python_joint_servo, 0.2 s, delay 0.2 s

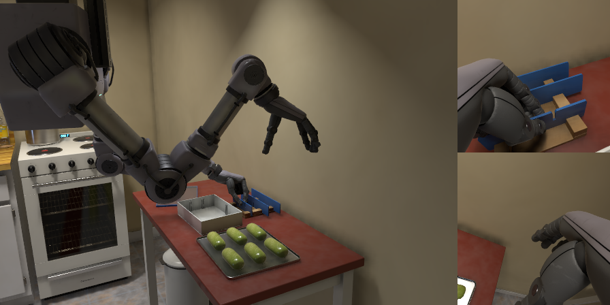R joints 30 -15 114 164 107 172, 549 -83 337, 0 -1 -100, 100 1 0, 96, tips 15 -12 123, 26 105 124, 5 106 125, -16 106 122, -40 102 103. L joints -2 18 92 30 -40 19, 516 335 43, 24 -40 -89, -95 -29 -13, 0, tips 15 -37 125, 21 -52 125, 5 -52 126, -11 -40 66, -27 -38 60. Torso joints 676. Base. Camera 238 -982 553, 17 96 -23, 98 -18 -2
right.servo_j([0.528, -0.266, 1.998, 2.860, 1.860, 3.010])
right.gripper.move(0.096)
right.move_thumb(0.015, -0.012, 0.123)
right.move_index(0.026, 0.105, 0.124)
right.move_middle(0.005, 0.106, 0.125)
right.move_ring(-0.016, 0.106, 0.122)
right.move_little(-0.040, 0.102, 0.103)
left.servo_j([-0.039, 0.311, 1.606, 0.525, -0.694, 0.333])
left.gripper.move(0.000)
left.move_thumb(0.015, -0.037, 0.125)
left.move_index(0.021, -0.052, 0.125)
left.move_middle(0.005, -0.052, 0.126)
left.move_ring(-0.011, -0.040, 0.066)
left.move_little(-0.027, -0.038, 0.060)
torso.move(0.676)
base.move(0.000, 0.000, 0.000)

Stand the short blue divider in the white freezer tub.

right.servo_j([0.527, -0.267, 1.998, 2.859, 1.860, 3.010])
left.servo_j([-0.050, 0.369, 1.710, 0.581, -0.787, 0.344])
left.move_thumb(0.018, -0.063, 0.113)
left.move_index(0.020, -0.037, 0.119)
left.move_middle(0.005, -0.040, 0.118)
left.move_ring(-0.011, -0.040, 0.061)
left.move_little(-0.027, -0.038, 0.057)
